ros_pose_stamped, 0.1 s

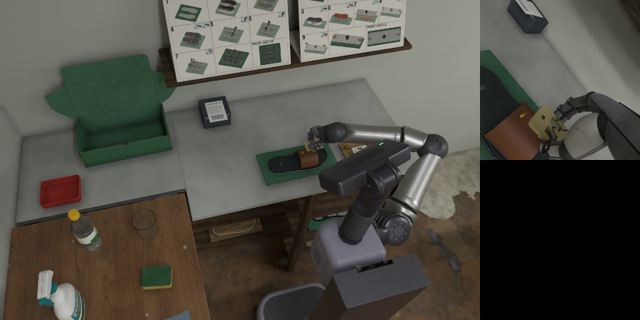R 490 -89 119, 0 0 -100, 100 1 0, 34, tips 13 16 105, 20 62 105, 6 62 105, -8 36 47. Base. Camera -339 448 1274, 57 -17 -80, -26 -97 2
pose: {position: {x: 0.4899, y: -0.0895, z: 0.1185}, orientation: {x: -0.704, y: -0.710, z: 0.001, w: 0.000}}
gripper: {position: 0.0335}
thumb: {thumb_x: 0.0127, thumb_y: 0.0159, thumb_z: 0.1046}
index: {index_x: 0.0199, index_y: 0.0617, index_z: 0.1055}
middle: {middle_x: 0.0057, middle_y: 0.0622, middle_z: 0.1052}
ring: {ring_x: -0.0084, ring_y: 0.0358, ring_z: 0.0468}
base: {forward: 0.0000, left: 0.0000, turn_left: 0.000}

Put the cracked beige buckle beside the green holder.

pose: {position: {x: 0.4810, y: -0.1212, z: 0.1174}, orientation: {x: -0.704, y: -0.710, z: 0.000, w: 0.000}}
gripper: {position: 0.0186}
thumb: {thumb_x: 0.0136, thumb_y: 0.0271, thumb_z: 0.1027}
index: {index_x: 0.0190, index_y: 0.0549, index_z: 0.1043}
middle: {middle_x: 0.0055, middle_y: 0.0570, middle_z: 0.1041}
ring: {ring_x: -0.0083, ring_y: 0.0354, ring_z: 0.0472}
base: {forward: -0.0001, left: -0.0001, turn_left: 0.000}
